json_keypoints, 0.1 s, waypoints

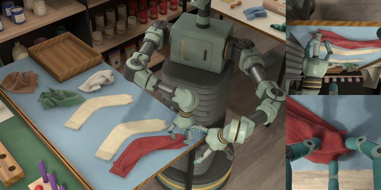R 451 75 22, 4 -7 -100, -53 85 -8, 46, tips 0 -31 146, 27 16 147, -26 15 147. L 564 209 147, -22 -57 -79, 95 6 -30, 142, tips 0 82 147, 71 -41 146, -71 -41 147. Base. Camera 1600 472 1315, -68 -35 -65, -44 90 -2
{"right": {"points": [446.0, 83.6, 141.6, 468.4, 47.1, 24.8, 433.8, 102.7, 19.2], "thumb": [0.0, -31.1, 146.4], "index": [26.6, 15.6, 146.7], "middle": [-26.5, 15.5, 146.8]}, "left": {"points": [590.1, 277.9, 242.0, 641.1, 213.9, 122.5, 486.9, 204.5, 171.7], "thumb": [0.0, 81.7, 146.9], "index": [71.2, -41.1, 146.1], "middle": [-71.1, -41.0, 146.6]}, "base": [0.0, 0.0, 0.000]}

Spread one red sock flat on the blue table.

{"right": {"points": [445.3, 83.5, 140.0, 468.4, 47.0, 23.3, 433.8, 102.5, 17.6], "thumb": [0.0, -30.6, 146.4], "index": [26.9, 15.9, 146.8], "middle": [-26.7, 15.7, 146.9]}, "left": {"points": [590.5, 278.5, 241.9, 641.5, 214.5, 122.4, 487.3, 205.2, 171.6], "thumb": [0.0, 81.6, 147.1], "index": [71.1, -41.1, 146.1], "middle": [-71.2, -41.1, 146.7]}, "base": [-0.3, -0.1, 0.000]}
